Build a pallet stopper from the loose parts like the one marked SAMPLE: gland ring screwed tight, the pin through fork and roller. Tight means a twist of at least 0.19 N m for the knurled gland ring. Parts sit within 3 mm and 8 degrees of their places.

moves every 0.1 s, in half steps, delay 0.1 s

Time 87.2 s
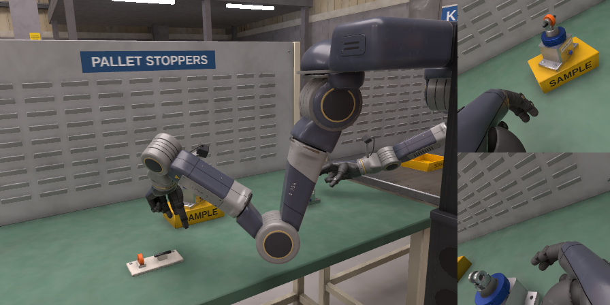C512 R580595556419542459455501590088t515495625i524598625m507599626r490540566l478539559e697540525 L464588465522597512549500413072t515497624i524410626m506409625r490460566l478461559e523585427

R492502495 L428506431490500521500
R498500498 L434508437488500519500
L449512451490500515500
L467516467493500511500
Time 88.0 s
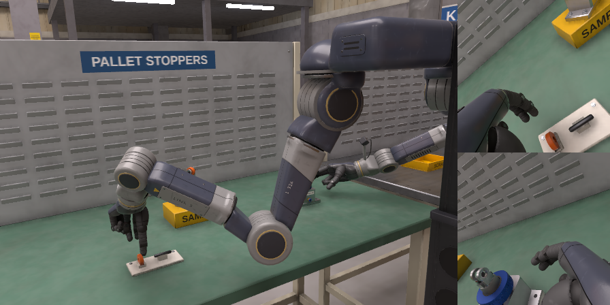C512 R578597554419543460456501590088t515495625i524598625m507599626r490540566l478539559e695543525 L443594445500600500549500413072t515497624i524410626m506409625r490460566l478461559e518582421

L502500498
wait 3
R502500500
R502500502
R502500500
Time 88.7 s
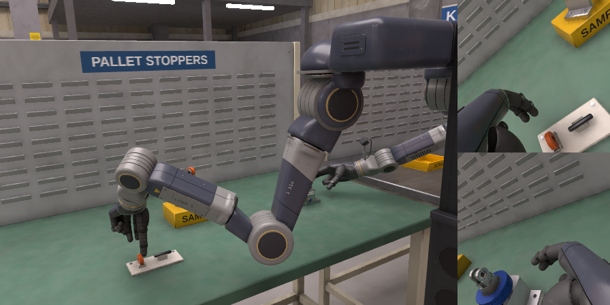C512 R578597555419543460456501590088t515495625i524598625m507599626r490540566l478539559e695543525 L443594445500600500549500413072t515497624i524410626m506409625r490460566l478461559e518582421

hold
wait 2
Lt500501500i499499500m500503499
Lt500505500i497494500m499517494
Lt500510500i494489500m499535479
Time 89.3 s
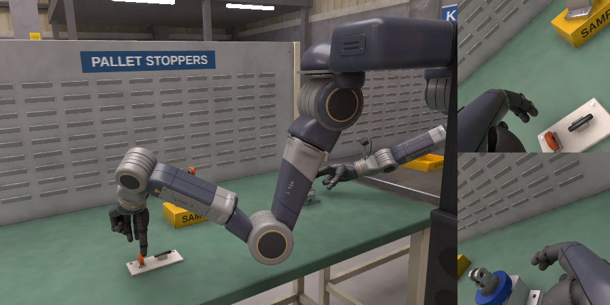C512 R578597555419543460456501590088t515495625i524598625m507599626r490540566l478539559e695543525 L443594445500600500549500413072t515497624i524409626m506412625r490460566l478461559e518582421

Lt500513499i493487498m500540458
Lt500510499i494492498m501526458
hold
hold
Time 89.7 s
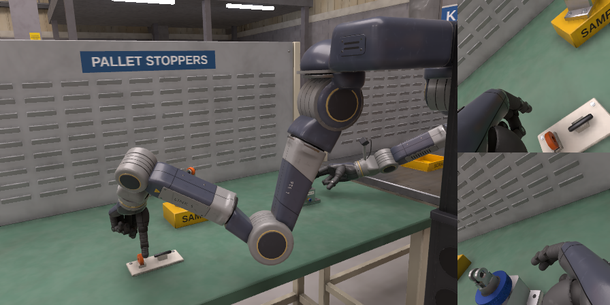C512 R578597555419543460456501590088t515495625i524598625m507599626r490540566l478539559e695543525 L443594445500600500549500413070t515511623i516397625m505455584r490460566l478461559e518582421

hold
R494502495t500501500i500499500m500499500 L500502500t500499500i500502500
R485506490t500504500i500495500m500496500 L500504500t500491502i500510502m500500499
R475512486500502500500t500504500 L500506500t500485501i500513501
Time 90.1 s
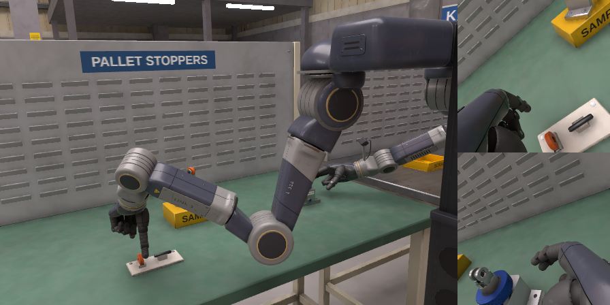C512 R577597554419543460456501590087t515496625i524597625m507598626r490540566l478539559e695543525 L443595445500600500549500413069t515511623i515397624m506456575r490460566l478461559e518582421

R466516483t500504500i500496500m500495500 L500506500t500486498i500515495
R462518482t500501500i500499500m500499500 L500508500t500490494i500512490
R466518483502500500500t500507501i500497501m500497500r500500499l501500499 L500510500t500490488i501512483
R473514485t500501500i500499500m500499500r500500501l501500500 L502510502t501490485i501510488
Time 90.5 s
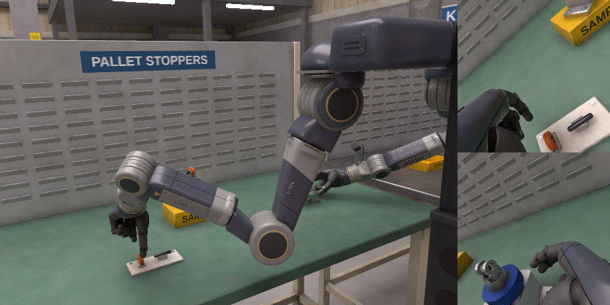C512 R569601551419542460456501590078t515500625i524592626m507593626r490540566l478539559e691550525 L443597445500600500549500413042t515493620i515417617m506456574r490460566l478461559e519582422

R483510488t500505500i500497500m500497500r500500499l501500499 L502510502t501488488i501508493
R493504493500502502500t500500499m500495500r500500501l500500501 L500510500t500495494i500503499
Rt500502500i500497500 L500508500t500497498i500503500
R502498498500500500500t500503500i500497500m500495500 L502508500i500501500
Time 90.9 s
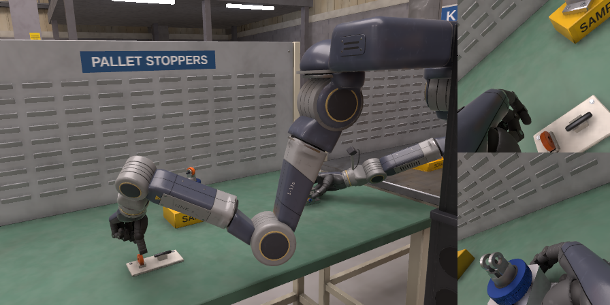C512 R565603549418542461457500590070t515505625i524590626m507590626r490540565l479539559e688555524 L442599446500600500549500413026t516482607i516426608m506456574r490460566l478461559e519583422

Ri500497500m500495500 L502510500t501496499i501503499m500500499r500500499l501500499
Ri500497500m500495500 L500510500t501500500i500501500m500501500r499500500l501500500
Rt500503500i500496500m500500499 L500510502t500497500i500504499m500500499r500500499l500500499
L500508500t500499500i500499500m500500501r500500501l500500501
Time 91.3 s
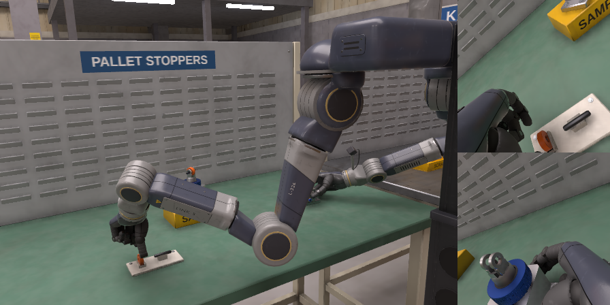C512 R565603549418542461457500590063t515507625i524586626m507585626r490540566l478539560e688555524 L442602446500600500549500413022t517480606i517429607m506457574r490460566l479461559e520583422

Rt500499500i500501500 L500508500
Rt500503500i500499500m500496500r500500499l500500499 L500512500
Rt500509500i500496500m500494500r500500497l501500497 L502518500
Rt501514499i500493500m500492500 L502524498r500500499
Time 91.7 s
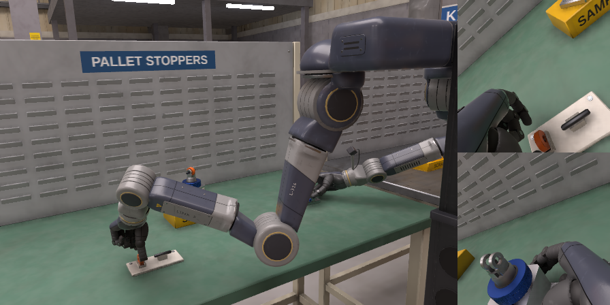C512 R566603549418542461457500590062t515509625i524586626m507585625r490540566l478539559e688555524 L442604447500600500549500413021t517478606i517428607m506456574r490460567l479461560e521584422

Rr500500497l501501497 L502526498
Rt501513499i499492500m499491499r500500497 L500514498
Rl501500498
Rr500500497l500500498
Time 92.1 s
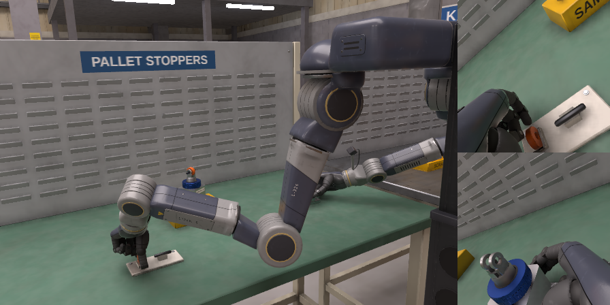C512 R566603549418542461457500590060t515510625i524584626m507584625r490540562l479540556e688555524 L442609447500600500549500413021t517478606i517428607m506456575r490460566l479461560e523584423

Rt501513499l500500498 L502500498t500496500i500504500
hold
Rr500501497l500501498 Lt500496500i500505500
Li501504500
Lt501498500i501505500
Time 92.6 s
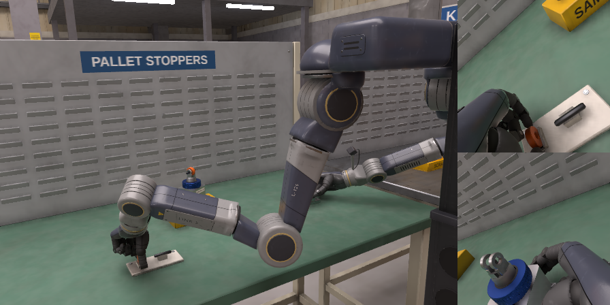C512 R565603549418542461457500590059t515510625i523584626m506584625r490541558l478541553e688555523 L442609447500600500549500413015t517474606i517432607m506456574r490460566l479461560e523584423

Ri500493499r500501499l500501499 Lt501498500i501505500
Lt500500499i500501499m500500499l500500499
Lt500497498i500503498m500500497r500500497l500500497
Rt500514499r500501499 Lt500493497i500506497l501500497
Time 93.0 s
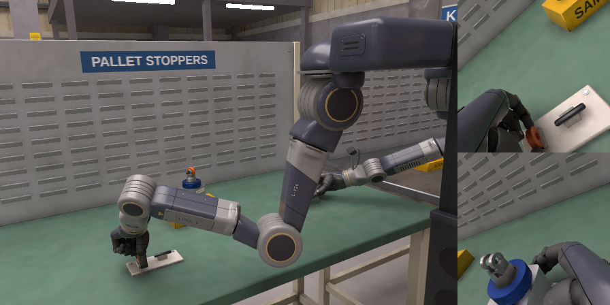C512 R565603549418542461457500590059t515510625i524584625m506584625r490542557l478542551e688555523 L442609447500600500549500413014t517474606i518435607m506456574r490460566l479461559e523584423

Lt500494498i501506498m500500497r500500497
Lt500493498i501508497m500500497r500500497l501499498
Lm500500497l501500498
Lm500500497r500500497l500500498
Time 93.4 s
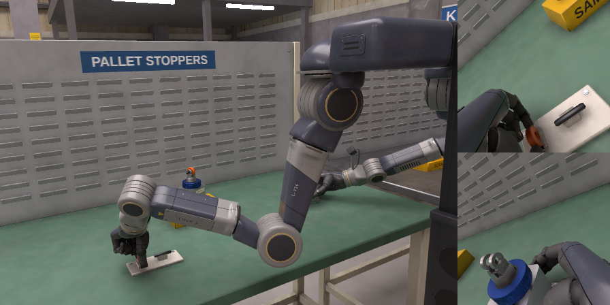C512 R565603549418542461457500590059t515510625i524584625m506584625r490542556l478542551e688555524 L442609447500600500549500413012t517473606i518435607m506456570r490460562l479460556e523584423

L502496500m500500497r500500497l500500498
L502482500
L504468500m500500497r500499498l500499498
L511458507
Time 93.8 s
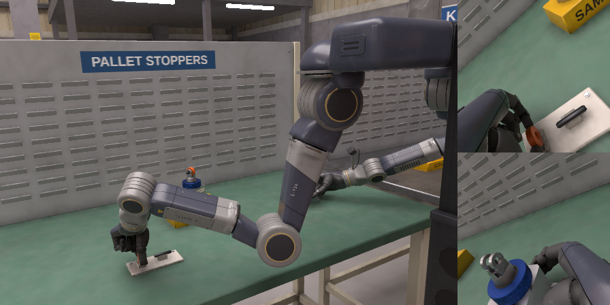C512 R565603549418542461457500590059t515510625i524584625m506584625r490542556l478542551e688555524 L442606447500600500549500413012t517472607i517435607m506456566r490460559l479460553e523584423

L522454518
L545462535m500499498r500499499l500499499
L563472550
L575478560
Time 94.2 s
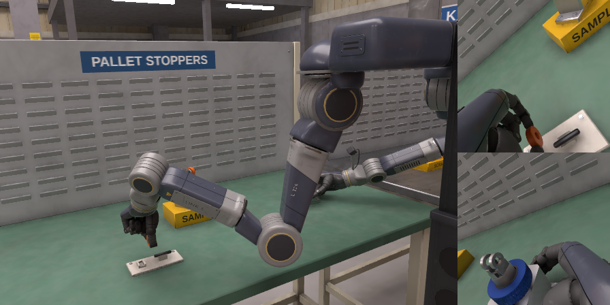C512 R565603549418542461457500590059t515510625i524584625m506584625r490542556l478542551e688555524 L449598453500600500549500413012t517472607i517435607m506456563r490459557l478459552e524585424

L578482564500502498500r499499499
L580484566
L580484566
L580484564502502500500
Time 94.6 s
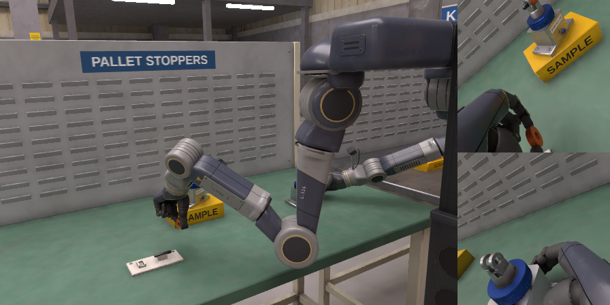C512 R565603549418542461457500590059t515510625i524584625m506584625r490542556l478542551e688555524 L466594468500600499548499412013t517472607i517435607m506455563r490458556l478458551e534588427

L578484564
L578486564
L578486564500502498500
L578484564
